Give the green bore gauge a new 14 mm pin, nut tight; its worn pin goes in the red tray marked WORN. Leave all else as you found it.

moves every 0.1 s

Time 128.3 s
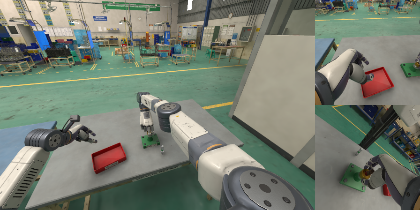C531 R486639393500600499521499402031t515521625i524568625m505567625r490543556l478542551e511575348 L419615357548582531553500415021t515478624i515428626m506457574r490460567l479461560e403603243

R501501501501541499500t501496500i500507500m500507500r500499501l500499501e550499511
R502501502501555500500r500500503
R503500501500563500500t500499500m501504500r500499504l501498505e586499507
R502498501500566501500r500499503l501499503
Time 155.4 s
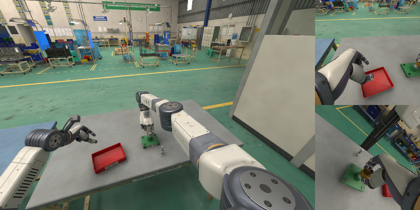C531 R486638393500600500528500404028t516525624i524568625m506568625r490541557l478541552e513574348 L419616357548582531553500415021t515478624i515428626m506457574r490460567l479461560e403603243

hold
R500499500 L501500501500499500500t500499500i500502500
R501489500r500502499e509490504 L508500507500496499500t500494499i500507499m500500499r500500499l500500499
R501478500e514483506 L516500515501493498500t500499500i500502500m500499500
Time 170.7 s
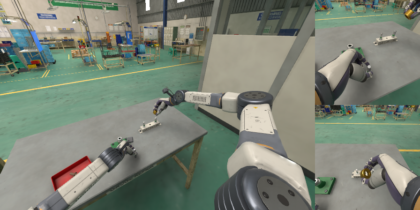C531 R497616416445582484473500596028t515524624i523568625m506568625r490543556l478542550e583558340 L465648364551580531551500414009t515470625i515435626m507457574r490460566l478461560e415601254

Lt500495500i500506500
Lt500495500i501506500
Lt500495500i501506500
Lt500499500i501505500
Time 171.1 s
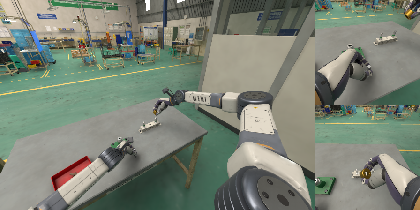C531 R497616416445582484473500596028t515524624i523568625m506568625r490543556l478542551e583558340 L465648364551580531551500414003t515466625i516440626m507457574r490460566l478461560e415601254

Lt500493498i501507498m500500499r500500499l501499499
Lt501486495i502513495m500500497r500500497l501499497
Lt502481493i503517493
L500493499m500500497r500500497l500500497
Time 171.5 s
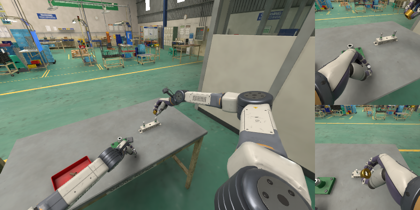C531 R497616416445582484473500596028t515524624i523568625m506568625r490543556l478542551e583558340 L465648364551580531551500414000t515464624i517442626m507457571r490460563l479460557e415601254

L500479499t502482494i502518493m500500497r500500497e492488503
L499463501500501500500i502518493m500500497r500500497l500500498
L497450502m500500497r500500497l501499498e487472507
L490447507500498500500e486462509
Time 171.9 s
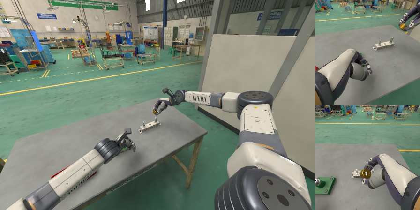C531 R497616416445582484473500596028t515524624i523568625m506568625r490543556l478542551e583559340 L464632364551580531551500414000t514465624i516442626m507456568r491460560l479460554e411594256

L479451514500493500500t503482494m500500497r500499497l500499498e490461511
L468465522500487500500e498472510
L458481529500483500500m500500497l500500498e508486511
L457495530500481500500r499499499l500499498e514493512
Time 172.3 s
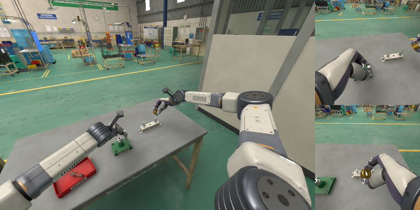C531 R497616416445582484473500596028t515524624i523568625m506568625r490543556l478542551e583558340 L453620372546580538563500423000t514464624i516442626m507456565r491459557l479459552e409583260

Rt503526492m500489496 L461500527500483500500e515494511
L472503520500487500500m500499499r499499499
L484508511500492500500
L493510504
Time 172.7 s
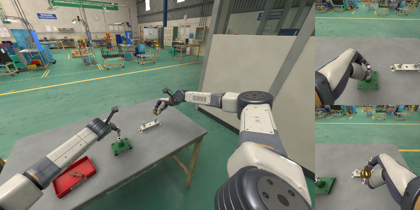C531 R497616416445582484473500596028t515524624i523568625m506568625r490543556l478542550e583558340 L441623381539580545577499436001t514464624i516442626m507455563r490458556l478458551e415581263

L498506501
hold
hold
L501503500501500501500
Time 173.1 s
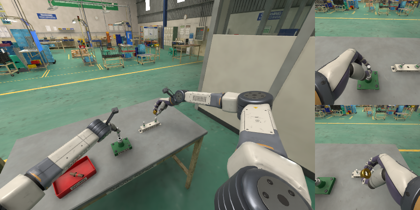C531 R497616416445582484473500596028t515524624i523568625m506568625r490543556l478542551e583558340 L440624381538580546577500436001t514464624i516442626m507455563r490458556l478458551e415582263

L501505500501500502500
L501507500
L501506500
L501506500t504482494r500499499
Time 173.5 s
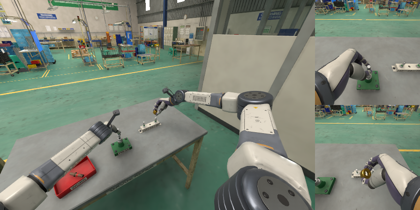C531 R497616416445582484473500596028t515524624i523568625m506568625r490543556l478542551e583558340 L441626381537581546577502436001t514464624i516442626m507455563r490458556l478458551e416584263

L500505500
L500505500500500501500
L500505499
hold
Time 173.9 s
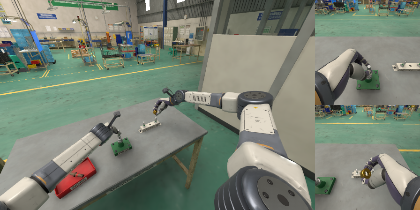C531 R497616416445582484473500596028t515524624i523568625m506568625r490543556l478542550e583558340 L441628381536581546577502436001t515465624i516442626m507455563r490457556l478458551e417585263

L500501500
L500500500
hold
hold
L500505500
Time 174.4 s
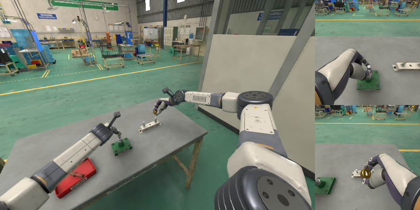C531 R497616416445582484473500596028t515524624i523568625m506568625r490543556l478542550e583558340 L441629381536581546577502436001t515465624i516442626m507455563r490457556l478458551e417585263

L500511500
L500512500
L500509500
hold
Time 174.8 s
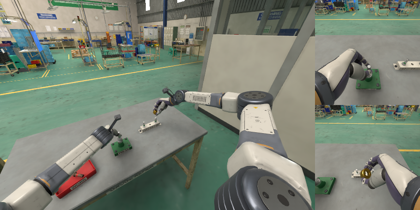C531 R497616416445582484473500596028t515524624i523568625m506568625r490543556l478542551e583558340 L441633381536581546577502436001t515464624i516442626m507455563r490457556l478458551e418587263

hold
hold
L500501500
hold
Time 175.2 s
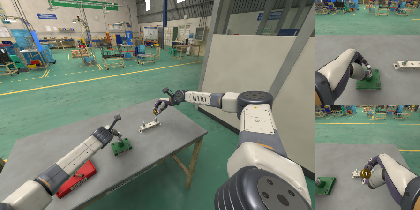C531 R497616416445582484473500596028t515524624i523568625m506568625r490543556l478542550e583558340 L441633381536581546577502436001t515464624i516442626m507455563r490457556l478458551e418587263

R499499499502496500500 Lt501491497i501509497
R498498496506488499500 Lt499500500i500501500
R496498493511479498500 Lt500502500i500498500
R495496491515472498500 Lt500504500i499496500
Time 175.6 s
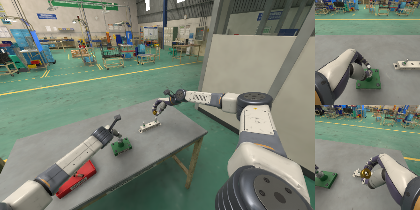C531 R496616414450585482454492589028t515524624i523568625m506568625r490543556l478542551e583560340 L440633381536581546577502436004t515467625i516440626m507455563r490457556l478458551e418587263

R494496489518467498500 L499495498t500510499i499490499m500500502r500501502l500501501
R493495488520464498500 L496483495t500513500i500486499m500501505r500503503l501503503e488490498
R492495487520463497500 L492472491t500509500i500491500m500501503r500502506l501502505
R492495487520463497500 L489469487500502500500m499501507r500501504
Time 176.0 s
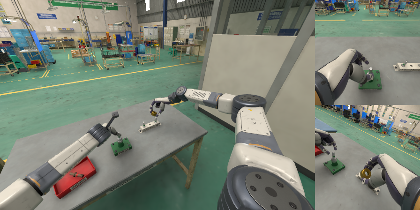C531 R494614410460590483422476558028t515524624i523568625m506568625r490543556l478542550e580562342 L439627379536581546577503436021t515478624i515427625m507456567r490460559l479461554e414584262

R493496487519463497500 L481472480499506499500m499500506l500500502
R493496487518463498500e481501509 L471479472499512500500i500501500m500500506r500500502l500500503
R493497488517463498500e475498513 L464486465499515500500m500500502
R493499488515461498500 L461489462499517500500m500500501r500500502
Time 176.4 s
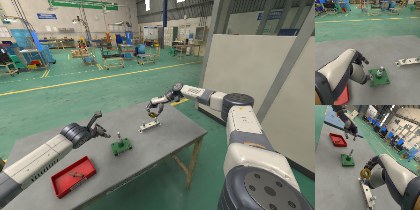C531 R491613405471595489404471499028t515524624i523568625m506568625r490543556l478542550e573563346 L428618367542582539566502425022t515479624i515427626m506457574r490460563l478461558e399581252

R493500489512460497500 L466491466499516500500r500500502l500500502e464490465
R494502490509460496500 L473493474499513500500m500500501r500500502
R495503491508460496500 L484496484499508500500r500500502
R495504491507460496500
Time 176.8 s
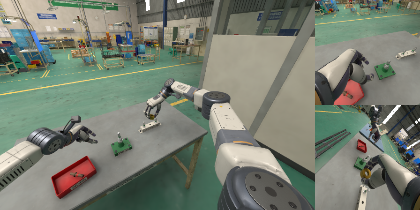C531 R490614401480597489416477451028t516524624i523568625m506568625r490543556l478542550e555564351 L419616358547582532555501416022t515479624i515427626m506457574r490460565l478461560e388578241

R495504491507459496500
R494504490508459495500 L500500500
R494503490508459495500
R494502489508459495500
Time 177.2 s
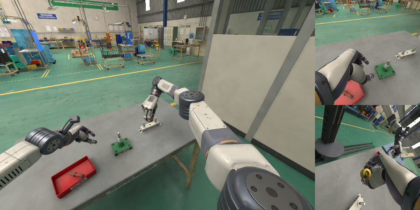C531 R488615397490599491454487412028t516524624i523568625m506568625r490543556l478542550e532564353 L419616357548582531554501416022t515479624i515427626m506457574r490460566l478461560e388578240

R494502489508461495500e463491496 Le500500501
R495503490508462495500e477486497 Le500501500
R497504492506466496500e486488497
R498506494504473497500e492494498
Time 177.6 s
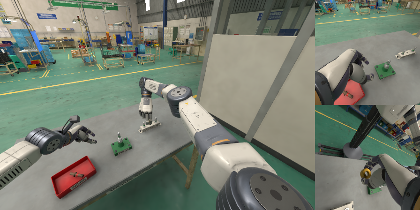C531 R486617394499600498509498400028t516524624i523568625m506568625r490543556l478542550e522560352 L419616357548582531554501416022t515479624i515427626m506457574r490460566l478461560e388578240

R499509496503480498500e495499499
R499514498501484499500e492503498
R500513499500489500500
R500507500500494500500
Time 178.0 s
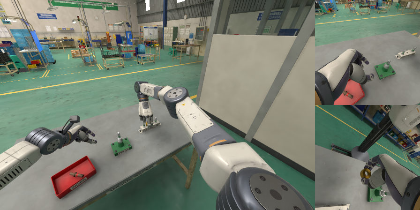C531 R486621393500600500528500404028t516524624i523568625m506568625r490543556l478542550e519561351 L419616357548582531554501416022t515479624i515427626m506457574r490460566l478461560e388578240

hold
hold
hold
B500500505
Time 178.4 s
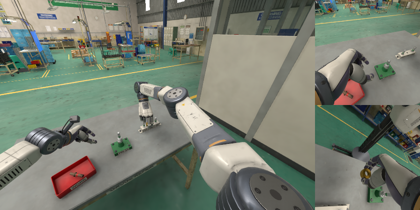C531 R486622393500600500529500404028t516524624i523568625m506568625r490543556l478542550e519561351 L419616357548582531554501416022t515479624i515427626m506457574r490460566l478461560e388578240

B500500518
B500500536
B500500551
B500500559
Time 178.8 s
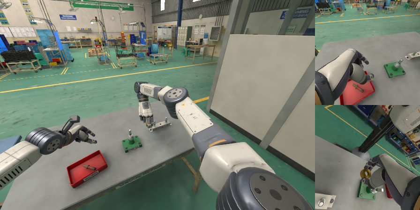C531 R486622393500600500529500404028t516524624i523568625m506568625r490543556l478542550e522561351 L419616357548582531554501416022t515479624i515427626m506457574r490460566l478461560e388578243

B500500559
B500500552
B500500539
B500500521
